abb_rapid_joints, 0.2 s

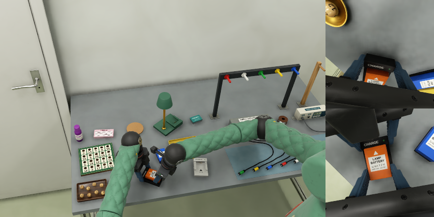R joints 56 30 -71 113 -133 89 -127, 713 13 39, 32 13 -94, 37 -93 0, 47. L joints 62 27 -70 89 -99 99 80, 778 37 21, -26 -10 -96, 37 -93 0, 65. Torso joints 665. Camera 90 667 1341, 49 -53 -70, -72 -69 2
T_ROB_R: MoveAbsJ [56.4,30.0,-70.8,113.4,-133.2,89.5,-127.4], vmax, fine, tool0;
T_ROB_R: g_MoveTo 47.4;
T_ROB_L: MoveAbsJ [62.2,26.7,-69.6,88.9,-99.5,98.8,79.8], vmax, fine, tool0;
T_ROB_L: g_MoveTo 64.6;
Set_torso [664.6];

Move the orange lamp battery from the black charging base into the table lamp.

T_ROB_R: MoveAbsJ [56.0,30.7,-70.8,115.2,-133.3,90.0,-126.8], vmax, fine, tool0;
T_ROB_R: g_MoveTo 37.4;
T_ROB_L: MoveAbsJ [62.3,26.7,-69.6,88.9,-99.5,98.8,79.9], vmax, fine, tool0;
T_ROB_L: g_MoveTo 54.6;
